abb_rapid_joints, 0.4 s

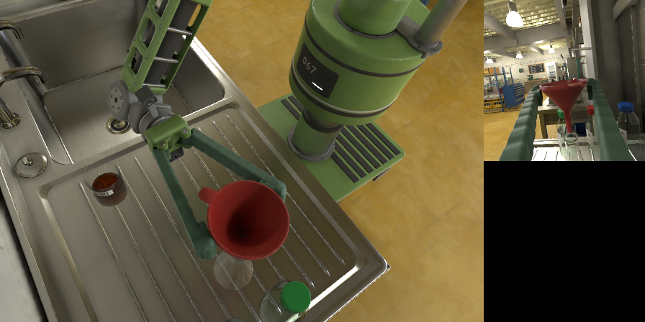R joints 1 65 84 89 101 -149, 669 300 1161, -8 99 15, 100 9 0, 109. Torso joints 99. Camera 806 417 1602, -37 -38 -85, -82 56 11
MoveAbsJ [1.3,65.2,83.9,89.2,100.6,-148.6], vmax, fine, tool0;
g_MoveTo 108.8;
Set_torso [98.6];

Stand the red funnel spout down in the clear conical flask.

MoveAbsJ [1.0,68.1,82.2,89.2,100.4,-149.8], vmax, fine, tool0;
g_MoveTo 106.1;
